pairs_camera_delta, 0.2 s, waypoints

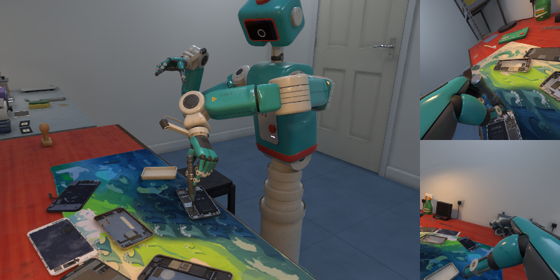R -111 -187 922, -4 82 -57, -86 -32 -40, 63, tips 10 -8 81, 14 69 82, 3 70 83, -8 70 80, -19 69 68. L -35 80 624, -29 96 1, -59 -19 79, 5, tips 9 -19 82, 10 -40 83, 4 -30 43, -6 -28 37, -14 -27 35. Camera 1108, -1 -95 -31

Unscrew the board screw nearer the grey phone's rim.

R: position x=+0 y=+0 z=+0 rotation rx=+0.0 ry=+0.0 rz=+0.1 | L: position x=+0 y=+0 z=+0 rotation rx=+0.4 ry=+17.4 rz=+5.7 grip=-5 thumb thumb_x=+1 thumb_y=-9 thumb_z=-2 index index_x=+1 index_y=+9 index_z=-3 ring ring_x=+0 ring_y=+0 ring_z=+0 little little_x=+0 little_y=+0 little_z=+0
